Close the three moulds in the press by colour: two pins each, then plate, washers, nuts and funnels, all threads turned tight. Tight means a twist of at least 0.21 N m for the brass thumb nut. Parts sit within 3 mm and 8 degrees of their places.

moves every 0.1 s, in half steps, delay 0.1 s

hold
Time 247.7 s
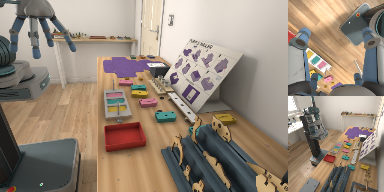C527 R413533395500600500474500596160t500407658i593500658m500593658r407500658e344477406

Ri503500499r497500499
Ri511500495r489500495
Ri518500490r482500490
Ri521500487r479500487
hold
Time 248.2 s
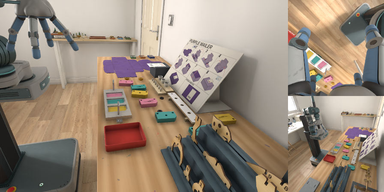C527 R413533395500600500474500596160t500407658i605500652m500593658r395500652e344477406

Ri513500491r487500491
Ri508500494r492500494
Ri507500494r493500494
Rt500501500i505500496m500499500r495500496
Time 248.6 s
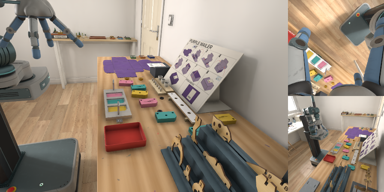C527 R413533395500600500474500596160t500407658i620500642m500593658r380500642e344477406

R507506505500508500500t500512500m500488500e505506517
R517518513500520500500e514514538
R529530525500534500500t500511500m500489500e522512539
R532536530500548500500t500510499m500490499
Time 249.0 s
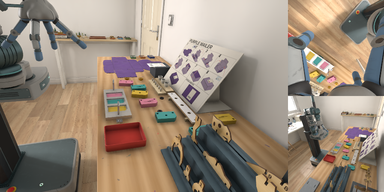C527 R416537397500600500483500599146t500418658i624500638m500583658r376500638e345478409

R534538530500558500500t500511500m500490500
R539542531498562500500t500511500m500489500
R541542533498564500500t500510500m500489500
R539542531500564500500t500504500i499500501m500494500r501500501
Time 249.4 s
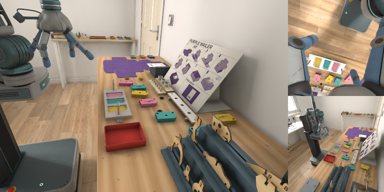C527 R424545404499600500525500597123t500430658i624500638m500572658r376500638e351479413

R536542530500560498500t500516499i497500503m500476499r503500503
R534540528500554498500t500504500i499500500m500495500r501500500
R530534527500544498500t500516499i498500502m500477498r502500502
R524526520502532500500t500494500i501500499m500508500r499500499
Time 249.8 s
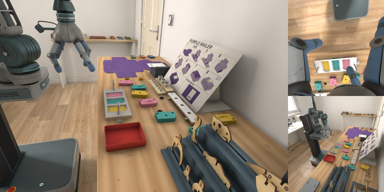C527 R431554410500600500563501578097t500441657i623500639m500557658r377500639e359477417

R515516513502518500500
R507508505i502500498m500513500r498500498
hold
Ri501500499r499500499
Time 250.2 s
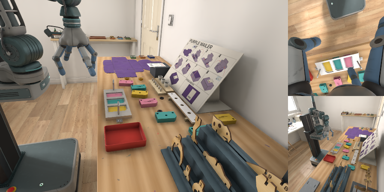C527 R434557412500600500572500570108t500436657i624500639m500563658r376500639e364477418

hold
B500500496
B499500487
B498500473
B498500460
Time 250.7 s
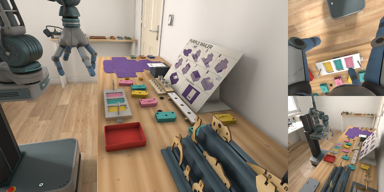C527 R433557411500600500572500569110t500436657i624500638m500564658r376500638e363477418

R500498498 B498500449
R500500498500502500500 B497500440
B496500432
B496500427
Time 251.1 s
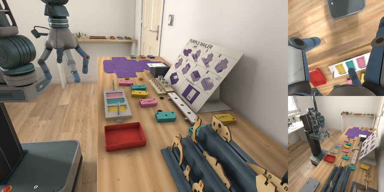C527 R427557395500600500582500557110t500436657i624500638m500564657r376500638e359477413

B496500425
B496500424
B496500425
B496500429
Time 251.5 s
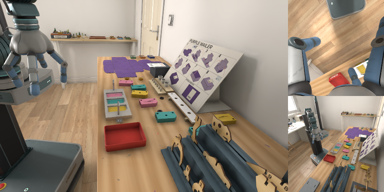C527 R414557374500600500593500537110t500436657i624500638m500564657r376500638e351477406

B496500437
B497500446
B497500456
B498500467
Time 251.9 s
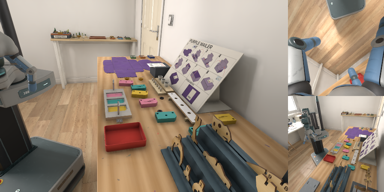C527 R397557357500600500599500517110t500436657i624500638m500564657r376500638e342477402

B499500480
R502500502 B500500491
B504500492
B510500481
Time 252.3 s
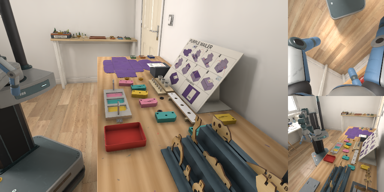C527 R392557354500600500599500512110t500436657i624500638m500564657r376500638e340477401

B516499465
R502500498 B522499452
B527499443
R500500498 B530498436
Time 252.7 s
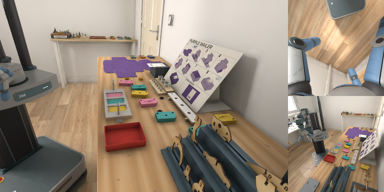C527 R389556343500600500600500500110t500436657i624500638m500564657r376500638e344477395

B533498429
B535498427
B535498427
B534498428
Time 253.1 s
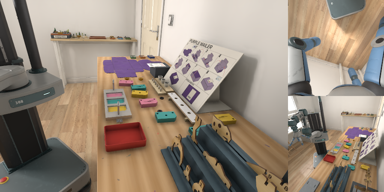C527 R382556327500600500598500482110t500436657i624500638m500564657r376500638e346477388

B531498433
B528498441
B524499451
B518499463
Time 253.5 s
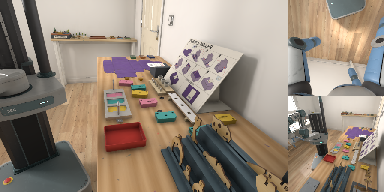C527 R370557311500600500592500462110t500436657i624500638m500564657r376500638e348477378

B512499475
B505499488
R502500502 B502499501
B503500511
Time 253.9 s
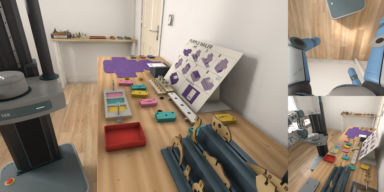C527 R365557305500600500589500454110t500436657i624500638m500564657r376500638e348477374

R502500500 B506500520
B509500528
R502500500500498500500 B512500536
B514500544
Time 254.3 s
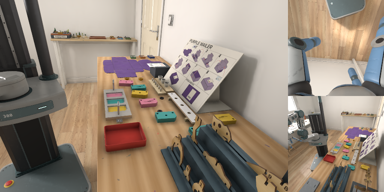C527 R372557304500600500591500459110t500436657i624500638m500564657r376500638e352477372

R502500500 B516500552
B519501558
B521501565
R502500500 B523501570
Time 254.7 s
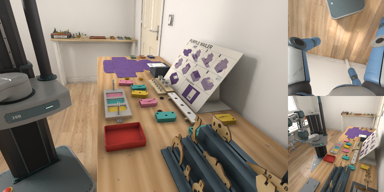C527 R392556302500600500596500473110t500436657i624500638m500564657r376500638e362477366

B524501575
B525502580
B526502584
R502500502 B527502585
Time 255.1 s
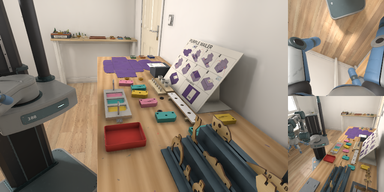C527 R421557305500600500600500494110t500436657i624500638m500564657r376500638e378477361

B528502585
B528502586
R500500500 B528503586
B527503584
